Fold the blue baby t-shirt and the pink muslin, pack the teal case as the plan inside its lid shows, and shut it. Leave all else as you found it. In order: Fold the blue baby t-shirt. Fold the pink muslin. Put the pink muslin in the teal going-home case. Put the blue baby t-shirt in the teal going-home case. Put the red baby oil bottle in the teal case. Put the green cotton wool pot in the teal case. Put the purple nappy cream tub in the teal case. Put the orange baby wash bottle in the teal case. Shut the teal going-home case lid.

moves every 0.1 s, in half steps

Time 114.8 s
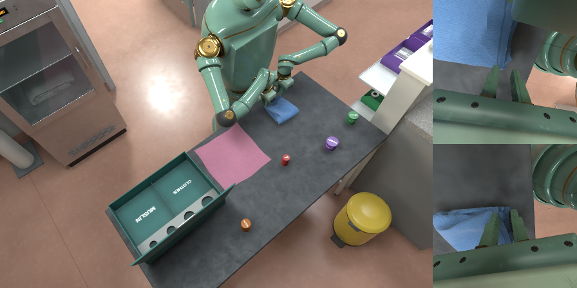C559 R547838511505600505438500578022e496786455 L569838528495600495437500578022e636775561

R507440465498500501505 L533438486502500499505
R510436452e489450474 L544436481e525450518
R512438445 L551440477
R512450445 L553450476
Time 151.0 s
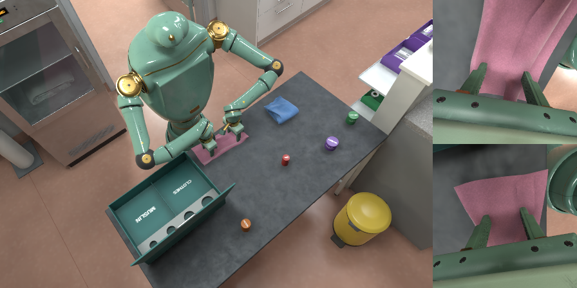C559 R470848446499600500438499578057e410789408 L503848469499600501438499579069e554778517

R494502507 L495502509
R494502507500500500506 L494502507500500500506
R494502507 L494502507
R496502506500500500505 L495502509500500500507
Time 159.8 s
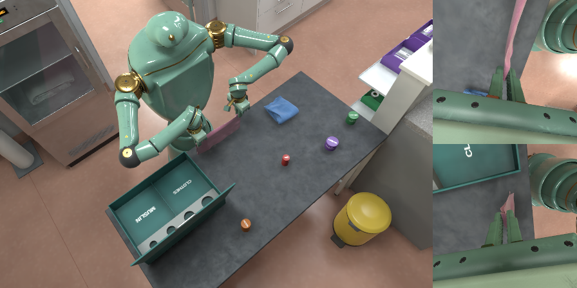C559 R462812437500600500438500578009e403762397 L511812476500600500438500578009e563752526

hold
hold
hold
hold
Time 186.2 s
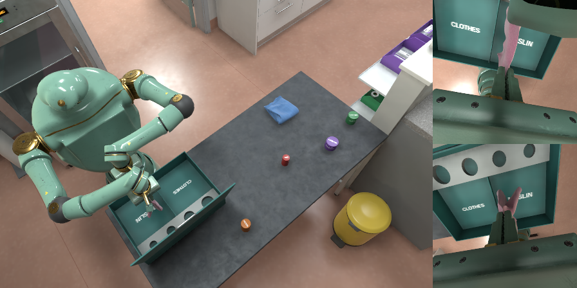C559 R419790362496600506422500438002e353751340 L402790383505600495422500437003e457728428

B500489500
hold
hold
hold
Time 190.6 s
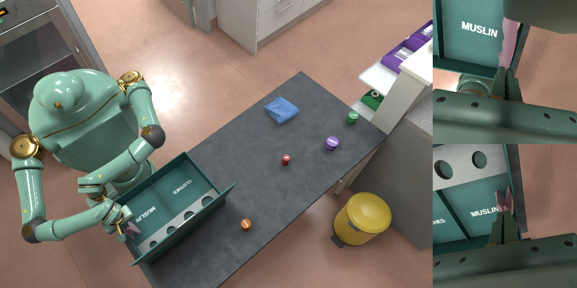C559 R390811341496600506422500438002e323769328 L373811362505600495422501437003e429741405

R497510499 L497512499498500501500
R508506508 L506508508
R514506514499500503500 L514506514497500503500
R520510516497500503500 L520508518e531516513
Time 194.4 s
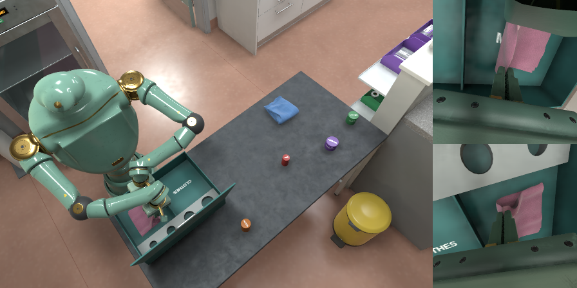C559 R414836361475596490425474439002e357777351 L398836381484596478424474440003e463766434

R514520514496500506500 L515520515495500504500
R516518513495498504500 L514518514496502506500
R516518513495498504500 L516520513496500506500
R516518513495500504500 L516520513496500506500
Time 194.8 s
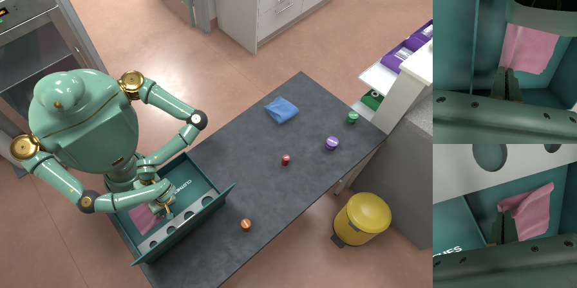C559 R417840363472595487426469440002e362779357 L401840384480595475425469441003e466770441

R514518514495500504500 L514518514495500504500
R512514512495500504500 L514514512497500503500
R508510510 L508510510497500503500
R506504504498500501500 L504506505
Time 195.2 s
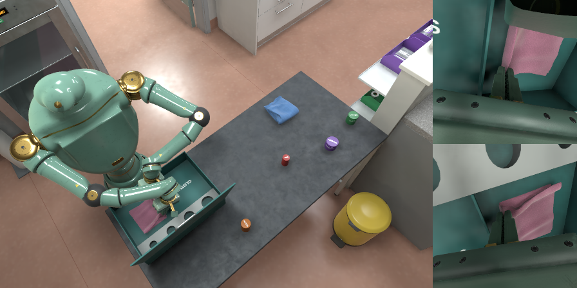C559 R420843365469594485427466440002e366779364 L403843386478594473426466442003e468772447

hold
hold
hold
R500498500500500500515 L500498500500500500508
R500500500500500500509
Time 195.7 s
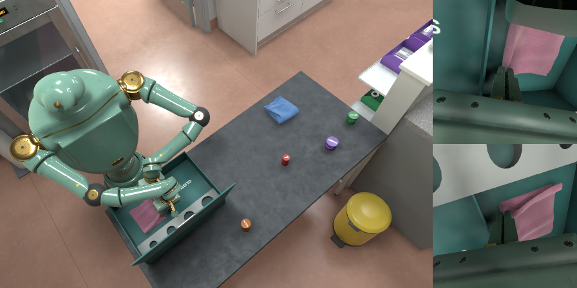C559 R420843365469594484427466441013e366779365 L404843386477594473426466442009e468773448

hold
hold
hold
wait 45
R501498502500500500511 L501498502500500500511
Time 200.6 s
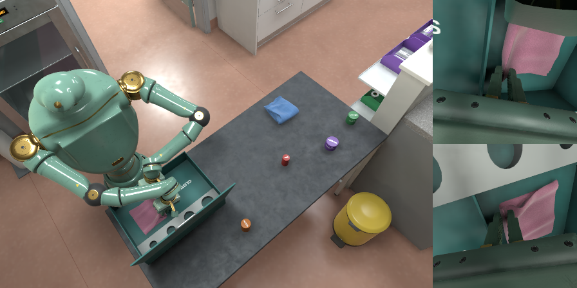C559 R420843365469594484427466441011e366779365 L404843386477594473426466442011e468773448

R502496504 L502498504
R503496503 L503496503500500500511
R502496504 L503496503
R502492504 L503492503501500497500
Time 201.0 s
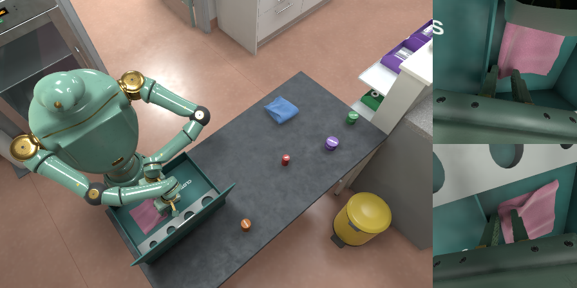C559 R421843366469594485427466441022e367779366 L404842387477594473426466442024e468772448

R502486504501500497500 L502488504
R503480503502500495505 L502482504503500497500
R503476503504500494500 L503476503506500493500
R504470505508500492504 L504468505507500491507
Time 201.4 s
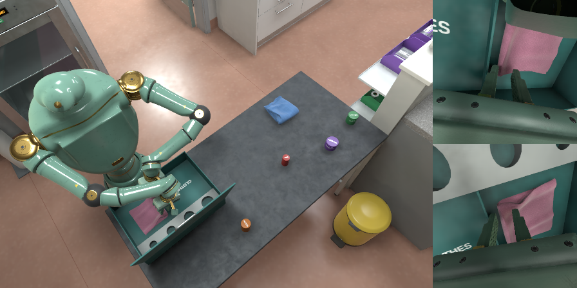C559 R422839367472595486426469440027e366778363 L405839387480595475425469442024e469769447

R504462505509500490500 L504462505509500490500
R504456505509500490504 L504456505509500490506
R502454504509500490500 L504454505509500490500
R502464504508500492500 L502464504507500491500
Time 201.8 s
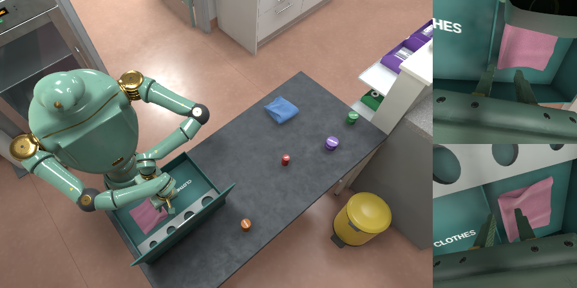C559 R422831367478597491424477439035e363775357 L406831388486597480423477440035e468760442

R501482502 L501482502
hold
hold
hold
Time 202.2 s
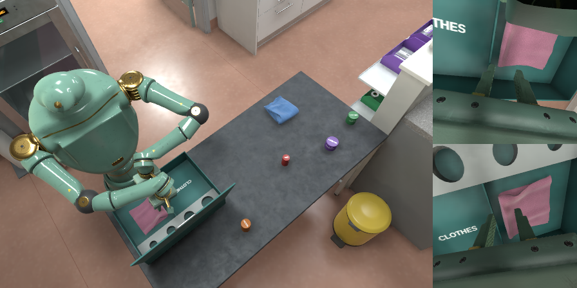C559 R423828367480598494424481438035e363774356 L406828388489598482423481440035e468758441

R497488497500506496503 L499488503501504497503
R495478493503514492505 L502478504504512494505
R493470488504522490500 L504470505504522490500
R489468483504528490500 L508468503504528488500
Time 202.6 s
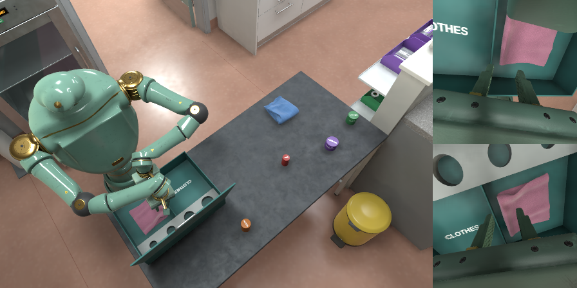C559 R422824366485599497418485445040e360772352 L407824389492599485417485446040e468754439

R486476482502530490500e474496470 L510476502501530491500
R484490483500532494500 L511488500500532494500
R483496481498534496500 L513494499500532496500
R483496481498532496503 L512496497500532496503
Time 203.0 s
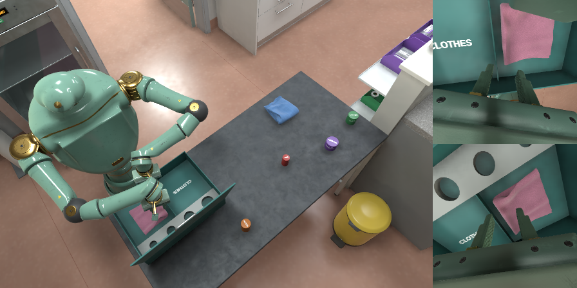C559 R419821363489599499408490463040e355771346 L409821389494599487407490464040e468751440

R482494482500532496500 L512496497500532496500
R480494484500532496504 L514496496500532496500
R481496486500534496500 L514494496498532496500
R481496486500534496500 L515494494498532496500
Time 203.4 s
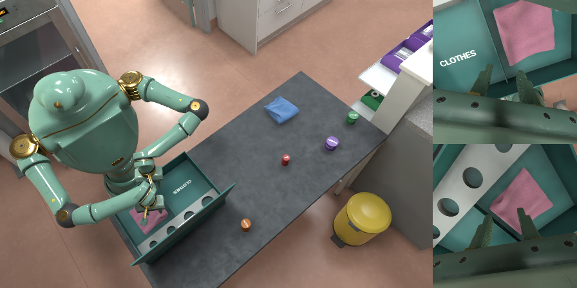C559 R416820359493600501401493486044e349770341 L412820388494599488401492487043e469752442

R479496487501534497500 L514496492500534496500
R479496487501532497500 L514496492500534496500
R479496487501532497500 L516496491500532496503
R478494490500532496503 L516496491500532496500
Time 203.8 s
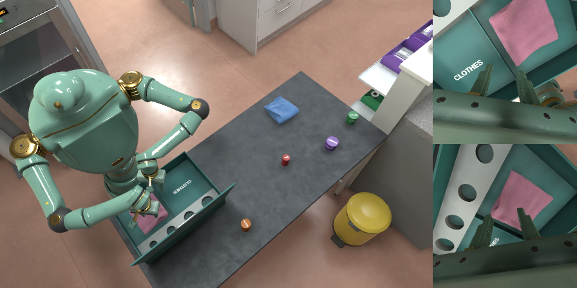C559 R412820356496600503401495511044e343769337 L415819386494599489401495512043e469752443

R479494491500532496500 L515494489500532496500
R479494491501534497500 L516494487500532496500
R480496493501534497500 L516496487500532496500
R479496496501532497500 L515496485500532496500e499512498
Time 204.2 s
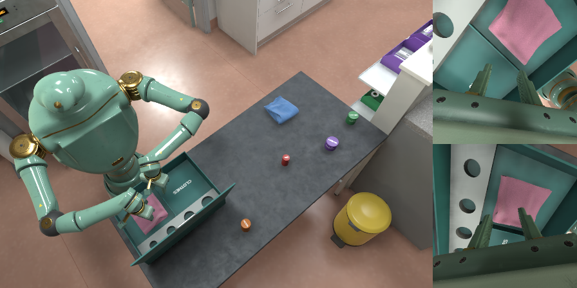C559 R407818354500600504407498538047e337768333 L419819383494599491407498538046e469753442

R479496496501532497500 L515494483501532497503
R480496498501532497503 L515494483501532497500
R480496498501532497500 L515496483500534496500
R480494500501534497500 L514496481500534496500
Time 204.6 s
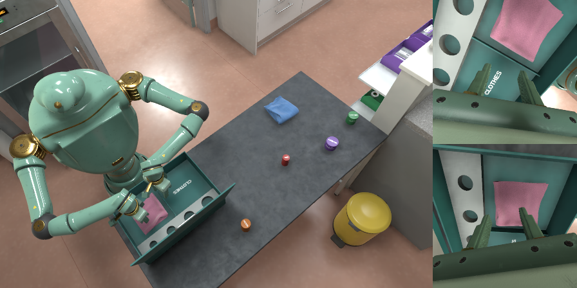C559 R402818353503600504419500559050e332766330 L422818380494600493419499559049e468755441

R480494500501534497500e477498492 L513496479501532497500
R483494501501532497500 L513494479501530497500
R486496502502524499500 L510496483501526497500
R489498500502518499500 L508496488499518498500
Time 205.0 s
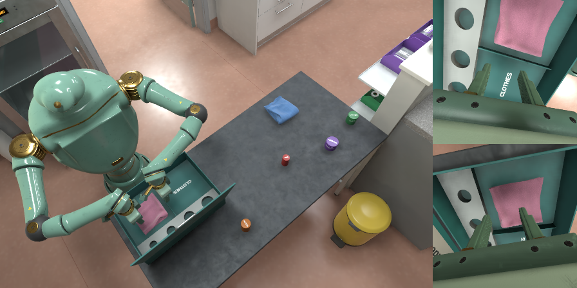C559 R399817353505600504434500575050e328765329 L425817375494600496434500575049e467755438

R494498500502510499500 L504498494500510500500
hold
hold
R499500503500500500500
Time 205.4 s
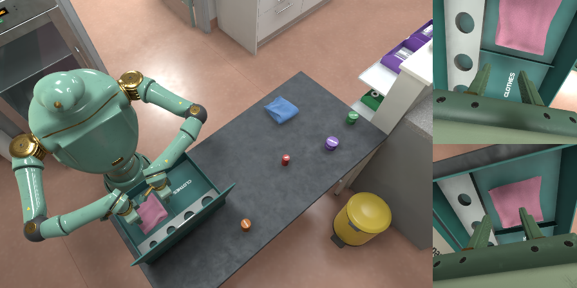C559 R398817353505600505438500578050e327765328 L426817375494600496438500578049e467756438

hold
hold
R500498500
B500502500
B500506500
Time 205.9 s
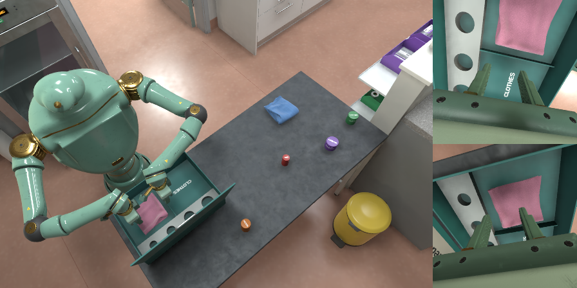C559 R399817353506600505438500578050e327765329 L426817375494600496438500578049e467756438

B500511500
B500516500
B500520500
B501524500
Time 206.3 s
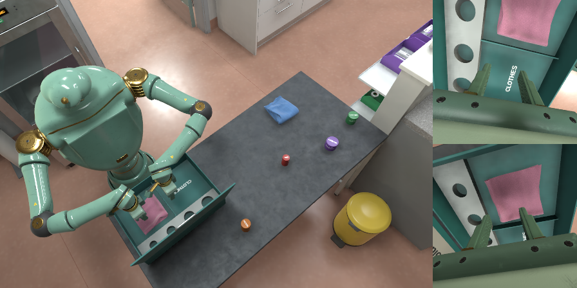C559 R404817358506600505438500578050e332765332 L432817379494600496438500578049e472756442

B501529501
B500534501
B500538500
B500542500
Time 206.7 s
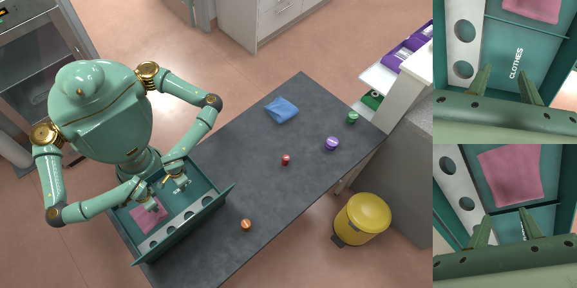C559 R416817367506600505437500578050e343765341 L443817389494600496438500578049e483756451

B501545501
B501549501
B501552500
B500554500
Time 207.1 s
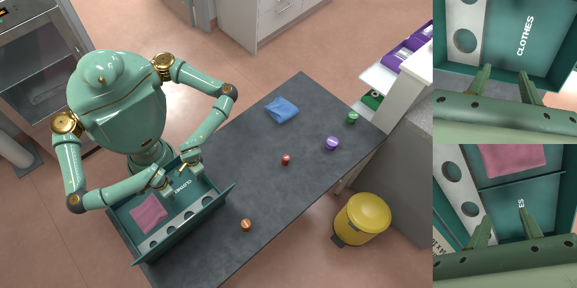C559 R433817379506600505437500578050e359765353 L460817401494600496437500578049e499756463

B500558501
B501559501
B501562501
B501564501
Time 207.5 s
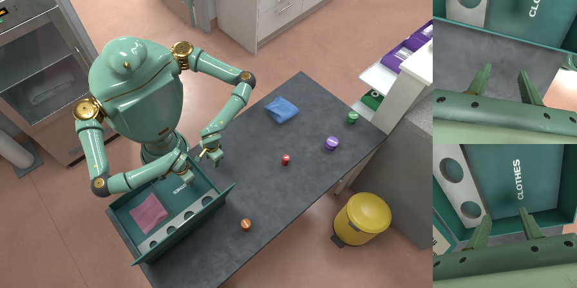C559 R453817395505600505437500578050e379765369 L481817417494600496437500578049e519756479

B501565500
B501567500
B500568501
B500568501
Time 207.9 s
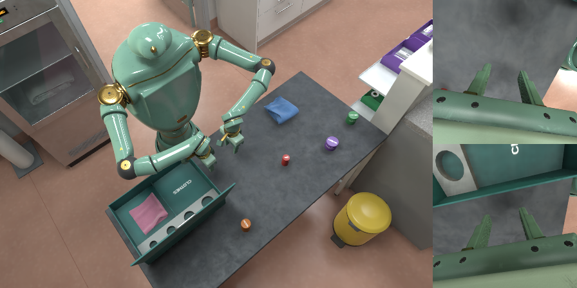C559 R476817413505600505437500578050e401765386 L503817435494600496437500578049e541756496

B501568501
B501568501
B501569500
B501568500
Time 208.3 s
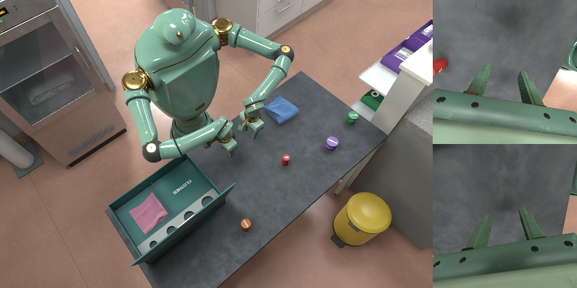C559 R499817431505600505437500578050e424765404 L526817453494600496437500578049e563756514

B501566501
B501565501
B501563501
B500561501
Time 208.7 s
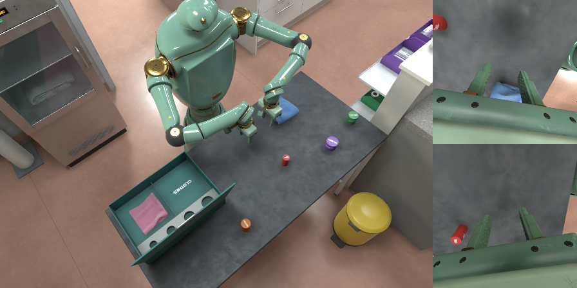C559 R520817448505600505437500577050e446765420 L547817470494600496437500577049e585756532

B500558501
L498498501 B501557500
B501553500
B501550500
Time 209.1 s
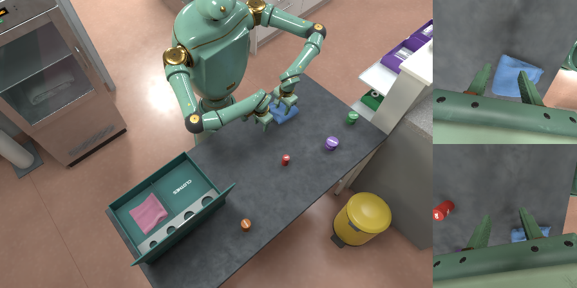C559 R539817462505600505437500577050e465765435 L566817484494600496437500577049e604756547

B500546501
B500543501
B500539500
B501536500
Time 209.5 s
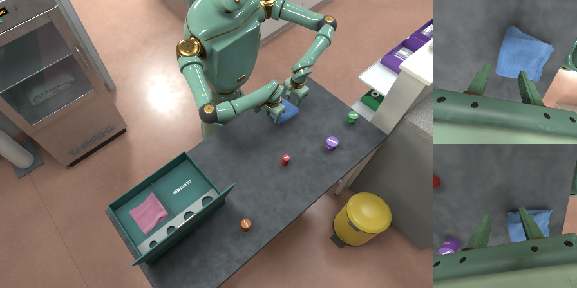C559 R552817473505600505436500577050e480765447 L579817496494600496437500577049e618756558

B501532500
B500527501
B500522501
B500518500
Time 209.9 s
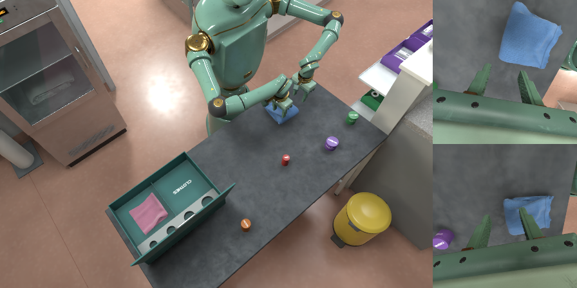C559 R561817480505600505436500577050e489765454 L588817503494600496436500577049e627756566

B500513500
B500508500
hold
hold
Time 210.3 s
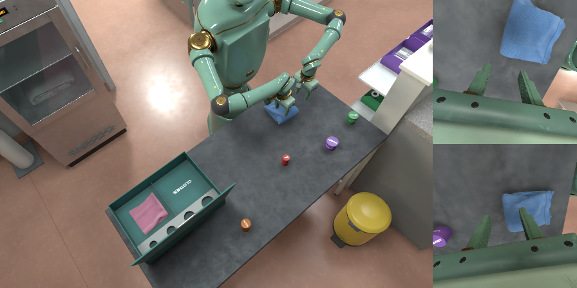C559 R563817482505600505436500577050e492765456 L590817504494600496436500577049e630756568

hold
R501508502503500503500 L497508499503500503500
R502518506509500507500 L496518500509500507500
R504530509514500512500 L492530497514502512500
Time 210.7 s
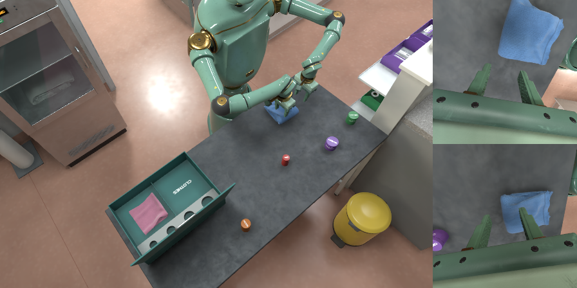C559 R564819482502600509437494577050e493766457 L590819504491600500437494577049e629757567

R503538512517500515497 L490538496517502515500
R503542512520500516500 L490542496520502516500
R505540511520500516500 L490542496520502516497
R505540511520500516500 L488540496520502516500
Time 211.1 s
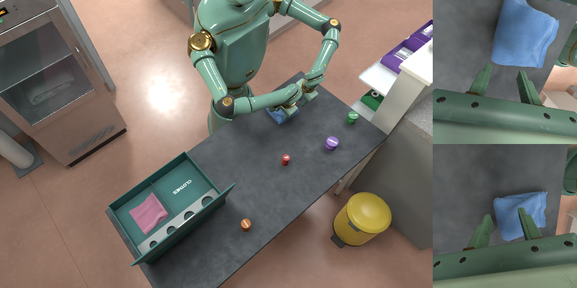C559 R564828485490597523438476575047e498770460 L587828503480597514440476576046e625762562

R503540512520500516500 L490540496520502516500
R501542508513502510500 L493542499513502510500
R502544504506502504500 L496544500506500504500
R499544503503500501500 L498544501
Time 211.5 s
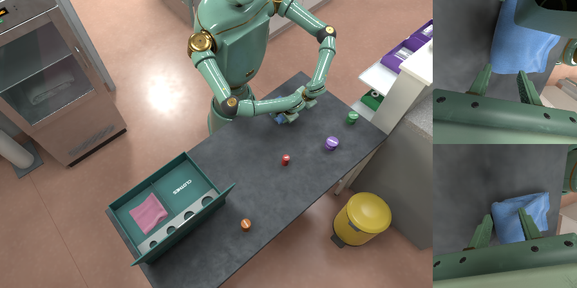C559 R565837486484594531441466573047e502776464 L586837502474594523442466574046e620769558

R499544503 L498544501500500500500
R499538503 L500536500
R501524502 L498526501
R500512500 L501514502
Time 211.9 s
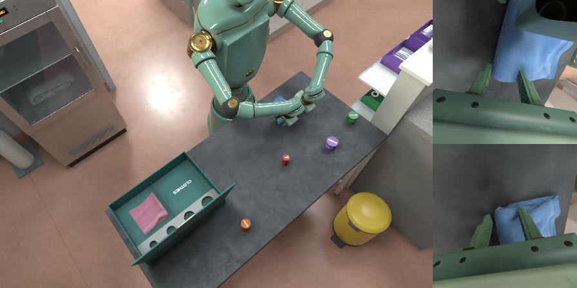C559 R565844486484594532440465572047e502780466 L586844502473594523442466574046e618773557

L499504503
hold
hold
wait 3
L501498502
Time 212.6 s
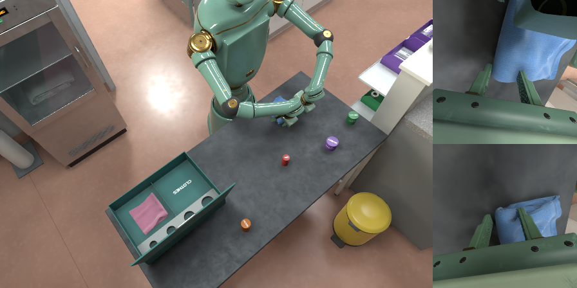C559 R565844486484594531440466573047e502781466 L586844502474594523442466574046e618774557

hold
hold
hold
R499502503498500501497 L500502500500500500497
R499504503 L500504500500500500492
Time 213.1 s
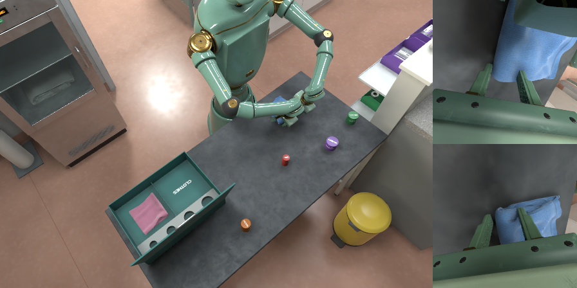C559 R565845486484594531440466573044e503781466 L586844502474594523442466574043e618774558

R499504503500500500494
R498502501500500500487 L500502500500500500493
R500502500
R500502500500500500494 L498502501500500500493
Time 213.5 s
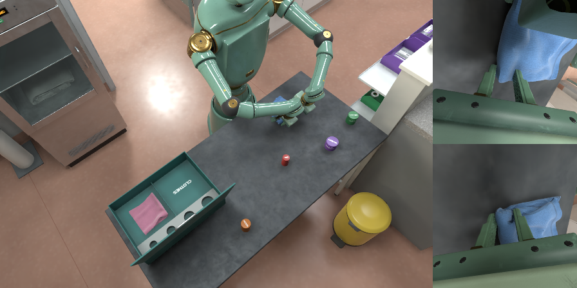C559 R565845486484594531440466573031e503781466 L586845502473594523442466574031e618774557

L498502501
R498502501500500500493 L498502501500500500494
L500502500
R500504500500500500497 L501502502500500500497
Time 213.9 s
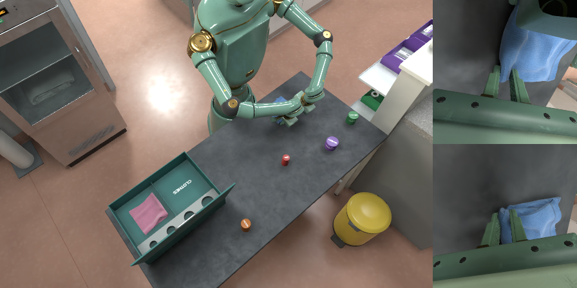C559 R565846486484594531440466573018e503781467 L586846502473594523442466574018e618775557

R500502500 L501502502
hold
R498500501500500500496 L500502500500500500495
hold
